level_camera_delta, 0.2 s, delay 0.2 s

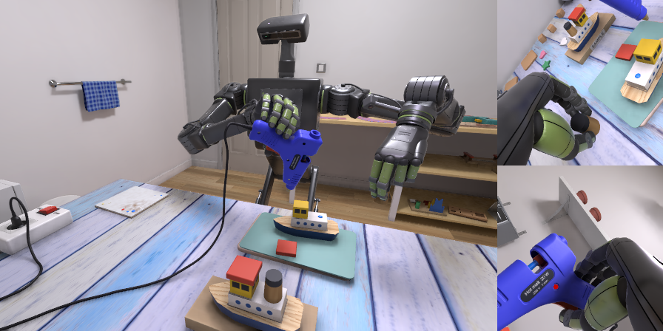R 57 112 457, -16 40 -90, 47 -77 -43, 39, tips 16 11 125, 21 64 125, 5 67 126, -13 69 122, -28 62 109. L 282 227 468, -1 100 -1, 71 1 71, 18, tips 15 -28 125, 24 -61 126, 7 -62 126, -11 -43 56, -22 -42 51. Base. Camera 370, 0 34 94, 100 0 0

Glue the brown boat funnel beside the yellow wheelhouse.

R410491530489511505485t500514499i499496499m500497499r500498500l501500500 L446507511500467500485t501488497i499506499m500506498r500500500l500500500 B500500500
